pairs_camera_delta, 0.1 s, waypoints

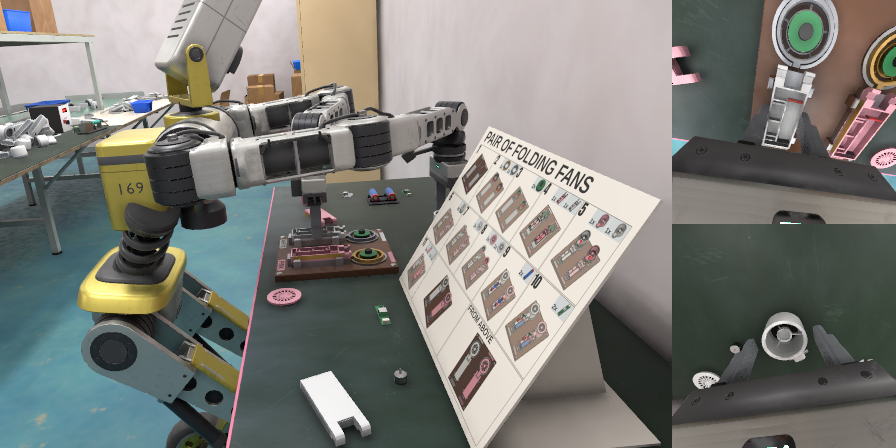R 244 -24 1127, 5 94 34, -16 -32 93, 78. L -41 11 1075, 5 94 33, 7 33 -94, 40. Base. Camera 1155, -5 -94 -33

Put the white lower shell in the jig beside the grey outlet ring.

R: position x=+0 y=+0 z=+0 | L: position x=+0 y=+0 z=+0 grip=-7 | base forward=+0 left=+0 turn_left=+0.0
